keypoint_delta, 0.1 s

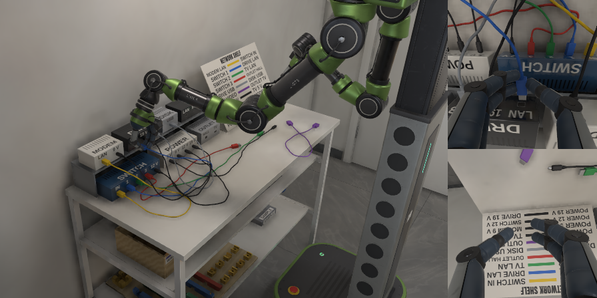R 296 793 1916, -36 90 26, -58 0 -82, 25, tips 0 -21 146, 12 20 146, -12 21 147. L -254 848 1423, -2 100 10, -65 6 -76, 8, tips 0 13 145, 12 -12 146, -12 -13 147. Base. Camera 1764, 2 51 86, 100 -3 0

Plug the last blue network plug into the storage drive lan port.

R500500500502500504497500496t500500500i500500500m500500500 L498502502503499507493500495t500482492i500513495m500517493 B500500500
